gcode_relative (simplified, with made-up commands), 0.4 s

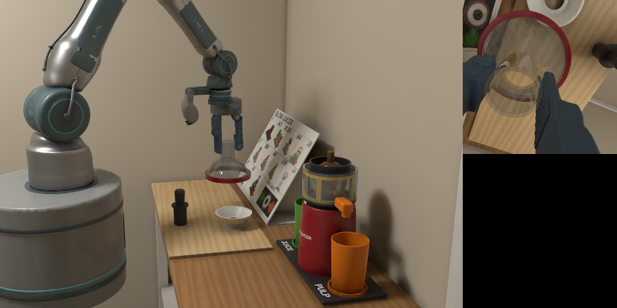R 502 56 211, 0 0 -100, -98 17 0, 45. Camera -261 -1336 610, 48 84 -25, 87 -50 0

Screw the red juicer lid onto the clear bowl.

G91 G1 X5.4 Y-66.7 Z67.8 A-0.1 B0.1 C9.7 S35.5
